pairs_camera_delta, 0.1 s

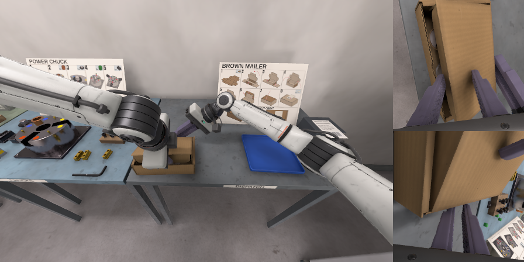R -91 23 574, -77 49 42, -64 -55 -53, 13. L -95 75 450, -1 36 93, -3 -93 36, 47. Base. Head -5 43. Camera 457, 0 -73 -68

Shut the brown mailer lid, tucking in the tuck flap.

R: position x=+44 y=-36 z=-9 rotation rx=+0.0 ry=-0.1 rz=+0.1 grip=+17 | L: position x=+0 y=+8 z=-1 rotation rx=-8.5 ry=+0.0 rz=+0.0 grip=+15 | base forward=+0 left=+0 turn_left=+0.0
